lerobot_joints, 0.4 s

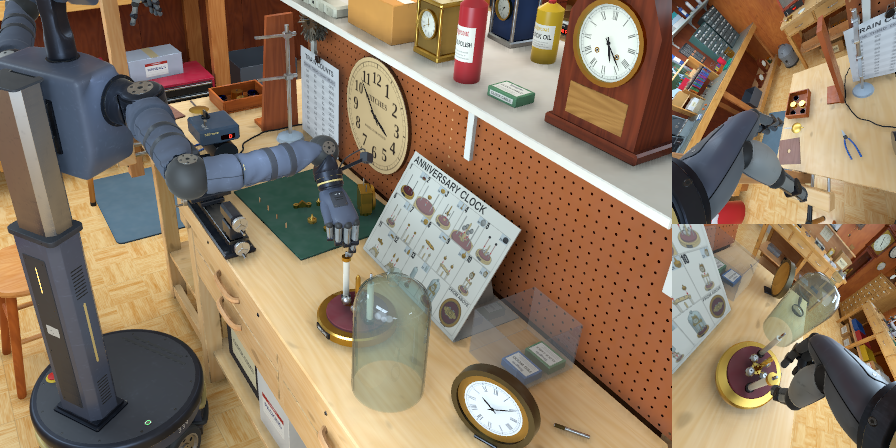R joints 98 128 -99 97 47 -94 99, 84 -764 187, -1 -2 -100, -64 -77 2, 18, tips 15 24 124, 15 70 125, 7 43 74, -10 41 66, -21 39 59. L joints 108 43 -72 102 78 -98 56, 540 175 456, 0 0 -100, -100 0 0, 96, tips 15 12 123, 21 -106 124, 4 -106 125, -13 -107 122, -28 -104 102. Torso joints 720. Base. Camera -1114 -1381 1111, 74 40 -54, 48 -88 0
{"right_j1.pos": 97.7, "right_j2.pos": 128.0, "right_j3.pos": -98.6, "right_j4.pos": 97.2, "right_j5.pos": 47.3, "right_j6.pos": -94.2, "right_j7.pos": 98.5, "right_grip.pos": 19, "right_thumb_x.pos": 14.8, "right_thumb_y.pos": 23.6, "right_thumb_z.pos": 124.2, "right_index_x.pos": 15.3, "right_index_y.pos": 70.1, "right_index_z.pos": 124.9, "right_middle_x.pos": 6.6, "right_middle_y.pos": 43.0, "right_middle_z.pos": 73.8, "right_ring_x.pos": -9.8, "right_ring_y.pos": 40.8, "right_ring_z.pos": 66.3, "right_little_x.pos": -21.3, "right_little_y.pos": 38.6, "right_little_z.pos": 59.2, "left_j1.pos": 108.4, "left_j2.pos": 42.7, "left_j3.pos": -71.5, "left_j4.pos": 102.0, "left_j5.pos": 77.8, "left_j6.pos": -98.2, "left_j7.pos": 56.2, "left_grip.pos": 100, "left_thumb_x.pos": 15.1, "left_thumb_y.pos": 12.0, "left_thumb_z.pos": 123.1, "left_index_x.pos": 21.1, "left_index_y.pos": -105.6, "left_index_z.pos": 124.2, "left_middle_x.pos": 4.0, "left_middle_y.pos": -106.2, "left_middle_z.pos": 125.3, "left_ring_x.pos": -12.5, "left_ring_y.pos": -106.9, "left_ring_z.pos": 121.5, "left_little_x.pos": -28.1, "left_little_y.pos": -104.4, "left_little_z.pos": 102.2, "t1.pos": 719.6, "forward.pos": 0.0, "left.pos": 0.0, "turn_left.pos": 0.0}

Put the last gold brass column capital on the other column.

{"right_j1.pos": 97.6, "right_j2.pos": 126.8, "right_j3.pos": -94.3, "right_j4.pos": 99.9, "right_j5.pos": 48.1, "right_j6.pos": -99.6, "right_j7.pos": 98.2, "right_grip.pos": 21, "right_thumb_x.pos": 14.8, "right_thumb_y.pos": 21.6, "right_thumb_z.pos": 124.2, "right_index_x.pos": 15.3, "right_index_y.pos": 72.0, "right_index_z.pos": 124.9, "right_middle_x.pos": 6.6, "right_middle_y.pos": 43.1, "right_middle_z.pos": 74.0, "right_ring_x.pos": -9.9, "right_ring_y.pos": 40.7, "right_ring_z.pos": 65.8, "right_little_x.pos": -20.6, "right_little_y.pos": 38.7, "right_little_z.pos": 58.8, "left_j1.pos": 108.5, "left_j2.pos": 42.7, "left_j3.pos": -71.5, "left_j4.pos": 101.9, "left_j5.pos": 77.9, "left_j6.pos": -98.2, "left_j7.pos": 56.1, "left_grip.pos": 100, "left_thumb_x.pos": 15.1, "left_thumb_y.pos": 12.0, "left_thumb_z.pos": 123.1, "left_index_x.pos": 21.1, "left_index_y.pos": -105.6, "left_index_z.pos": 124.2, "left_middle_x.pos": 4.0, "left_middle_y.pos": -106.2, "left_middle_z.pos": 125.3, "left_ring_x.pos": -12.5, "left_ring_y.pos": -106.9, "left_ring_z.pos": 121.5, "left_little_x.pos": -28.1, "left_little_y.pos": -104.4, "left_little_z.pos": 102.2, "t1.pos": 719.2, "forward.pos": 0.0, "left.pos": 0.0, "turn_left.pos": 0.0}
